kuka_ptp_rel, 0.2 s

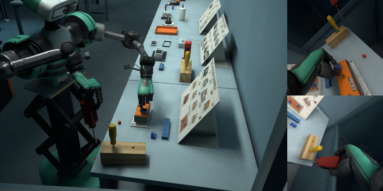R joints 138 74 -114 128 -109 86 -135, 438 -297 294, 0 -31 -95, 100 1 0, 37, tips 13 18 124, 22 70 125, 7 71 126, -10 43 56, -21 37 54. L joints 71 39 -72 96 85 -56 -19, 503 24 109, 2 -5 -100, -35 94 -5, 1, tips 15 -33 124, 17 -55 126, 7 -44 68, -10 -40 61, -20 -38 55. Torso joints 297. Base. Camera 975 -943 883, -36 75 -55, 90 43 0

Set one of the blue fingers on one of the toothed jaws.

R: GRIP(22.4)
L: PTP_REL {A1 -0.13, A2 -0.02, A3 -0.12, A4 -0.04, A5 -0.29, A6 0.21, A7 0.27}
L: GRIP(0.1)
